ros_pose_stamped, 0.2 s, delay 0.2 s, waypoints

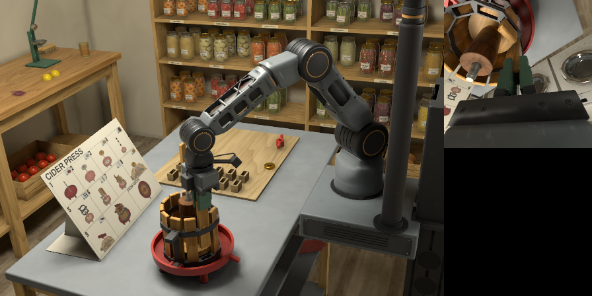R 386 374 235, 0 0 -100, -86 51 0, 9. Base. Camera -177 1420 971, 39 -81 -44, -91 -41 -5
pose: {position: {x: 0.3861, y: 0.3735, z: 0.2353}, orientation: {x: -0.495, y: 0.869, z: -0.001, w: 0.001}}
gripper: {position: 0.0092}
base: {forward: 0.0000, left: 0.0000, turn_left: 0.000}

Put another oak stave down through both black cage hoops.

pose: {position: {x: 0.3859, y: 0.3736, z: 0.1878}, orientation: {x: -0.497, y: 0.868, z: 0.000, w: 0.000}}
gripper: {position: 0.0063}
base: {forward: 0.0002, left: 0.0000, turn_left: 0.001}
